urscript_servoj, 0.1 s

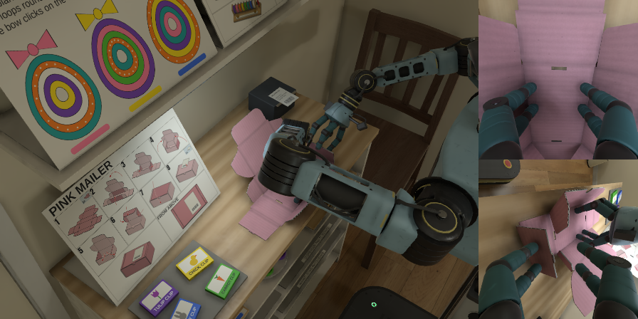R joints 56 64 -77 108 -76 43 129, 457 -126 67, 15 70 -70, 15 68 71, 56, tips 18 -37 131, 19 35 131, -19 35 131, -19 -35 131. L joints 99 13 -125 88 -79 58 70, 458 36 17, 0 0 -100, 100 0 0, 62, tips 19 39 131, 19 -39 131, -19 -39 131, -19 39 131. Torso joints 702. Base. Camera 46 809 1066, 41 -54 -73, -80 -60 -1
servoj([0.9765, 1.1088, -1.3405, 1.8914, -1.3195, 0.7480, 2.2558]) # right
rq_move(128) # right
set_thumb([0.018, -0.037, 0.131]) # right
set_index([0.019, 0.035, 0.131]) # right
set_middle([-0.019, 0.035, 0.131]) # right
set_ring([-0.019, -0.035, 0.131]) # right
servoj([1.7193, 0.2192, -2.1759, 1.5391, -1.3780, 1.0080, 1.2226]) # left
rq_move(112) # left
set_thumb([0.019, 0.039, 0.131]) # left
set_index([0.019, -0.039, 0.131]) # left
set_middle([-0.019, -0.039, 0.131]) # left
set_ring([-0.019, 0.039, 0.131]) # left
set_torso([0.702])
set_base([0.000, 0.000, 0.0000])

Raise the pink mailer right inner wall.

servoj([0.9085, 1.0661, -1.2800, 1.7191, -1.0827, 0.8823, 1.8704]) # right
rq_move(129) # right
set_thumb([0.018, -0.036, 0.131]) # right
set_ring([-0.019, -0.034, 0.131]) # right
servoj([1.7059, 0.2174, -2.1871, 1.5327, -1.3889, 0.9961, 1.2228]) # left
set_thumb([0.019, 0.038, 0.131]) # left
set_index([0.019, -0.040, 0.131]) # left
set_middle([-0.019, -0.036, 0.132]) # left
set_ring([-0.019, 0.037, 0.131]) # left
set_base([0.000, 0.000, -0.0005])
